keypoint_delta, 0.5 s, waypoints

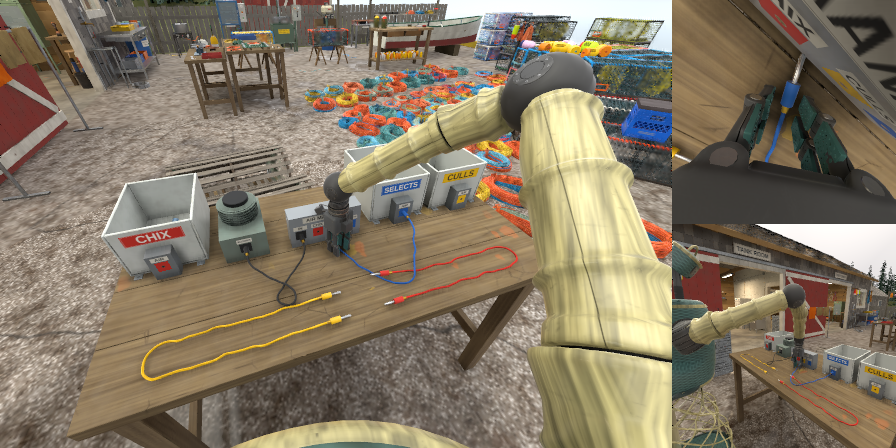R 8 649 658, 1 100 -1, 75 0 67, 34. Base. Head -11 40. Camera 1490, 0 64 77, 100 0 0

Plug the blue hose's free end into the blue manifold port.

R500500500525499523474499477 B500500500
